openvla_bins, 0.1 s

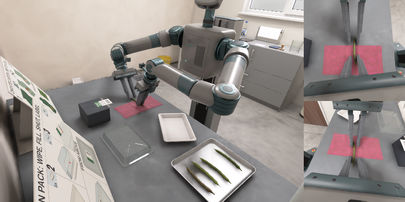R -117 -27 1100, 33 94 -4, -82 26 -52, 26. L -65 8 1051, -31 65 69, 69 -35 64, 20. Base. Camera 567, 4 -86 -51

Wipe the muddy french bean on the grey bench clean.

129 129 130 128 127 127 52 128 124 126 128 127 129 39 128 128 128
